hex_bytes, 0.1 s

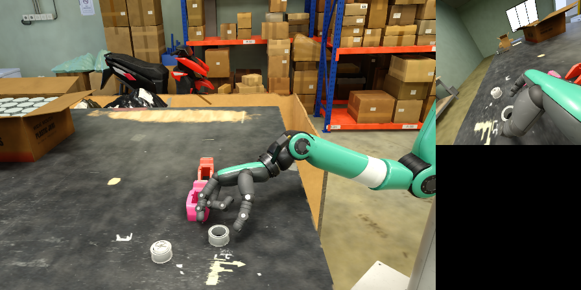R -14 457 591, -34 59 -73, -91 0 42, 48, tips 22 11 153, 22 105 154, 8 54 93. Camera 508, -2 42 91, 100 4 0

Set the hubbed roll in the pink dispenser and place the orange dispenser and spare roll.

7B37FF84D800800800BC780181B8008007E1800800800800
